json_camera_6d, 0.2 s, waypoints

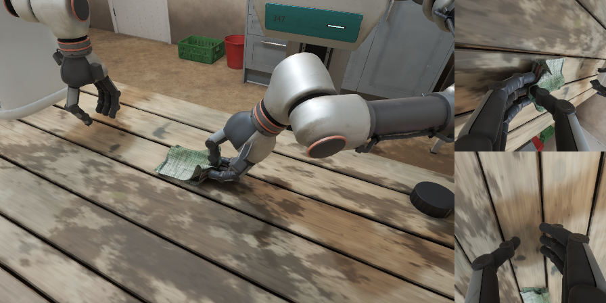R -312 -90 672, -2 78 62, 50 -53 68, 32, tips 0 -26 145, 23 24 147, 0 24 146, -23 24 147. L -18 26 558, -53 50 68, -75 -65 -10, 0, tips 0 7 145, 23 -2 145, 0 -11 148, -23 -2 145. Base. Camera 402, 2 -78 -62
{"right": {"position": [-0.312, -0.090, 0.672], "rotation": [-0.866, -0.326, 0.380, 0.500, -0.531, 0.684], "gripper": 0.032, "thumb": [0.000, -0.026, 0.145], "index": [0.023, 0.024, 0.147], "middle": [0.000, 0.024, 0.146], "ring": [-0.023, 0.024, 0.147]}, "left": {"position": [-0.018, 0.026, 0.558], "rotation": [-0.395, 0.567, -0.723, -0.749, -0.655, -0.104], "gripper": 0.000, "thumb": [0.000, 0.007, 0.145], "index": [0.023, -0.002, 0.145], "middle": [0.000, -0.011, 0.148], "ring": [-0.023, -0.002, 0.145]}, "base": [0.000, 0.000, 0.000]}

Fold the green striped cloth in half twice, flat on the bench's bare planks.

{"right": {"position": [-0.312, -0.090, 0.672], "rotation": [-0.866, -0.326, 0.379, 0.500, -0.532, 0.684], "gripper": 0.033, "thumb": [0.000, -0.026, 0.145], "index": [0.023, 0.024, 0.146], "middle": [0.000, 0.024, 0.146], "ring": [-0.023, 0.024, 0.147]}, "left": {"position": [-0.011, 0.031, 0.558], "rotation": [-0.396, 0.569, -0.721, -0.746, -0.657, -0.110], "gripper": 0.000, "thumb": [0.000, 0.001, 0.142], "index": [0.023, -0.001, 0.145], "middle": [0.000, -0.004, 0.145], "ring": [-0.023, -0.001, 0.145]}, "base": [0.000, 0.000, 0.000]}
